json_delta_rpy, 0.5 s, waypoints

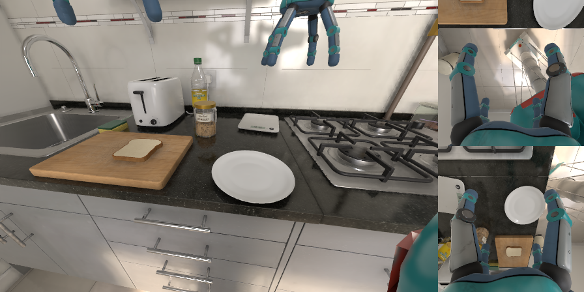R 343 -392 261, 0 0 -100, 0 100 0, 126, tips 0 -73 123, 72 0 123, 0 72 123, -72 0 123. L 351 -49 305, 0 0 -100, 0 -100 0, 126, tips 0 73 123, 73 0 123, 0 -73 123, -73 0 123. Camera 149 -54 256, 70 -53 -48, -60 -80 0

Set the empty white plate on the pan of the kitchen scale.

{"right": {"position": {"x": -3.4, "y": -2.0, "z": -5.0}, "rotation": {"roll": 1.3, "pitch": -1.6, "yaw": 5.4}, "grip": 0.87, "thumb": {"thumb_x": 0.0, "thumb_y": 12.3, "thumb_z": 0.0}, "index": {"index_x": -12.1, "index_y": 0.0, "index_z": 0.0}, "middle": {"middle_x": 0.0, "middle_y": -12.1, "middle_z": 0.0}, "ring": {"ring_x": 12.1, "ring_y": 0.0, "ring_z": 0.0}}, "left": {"position": {"x": 0.0, "y": -0.2, "z": -0.3}}}
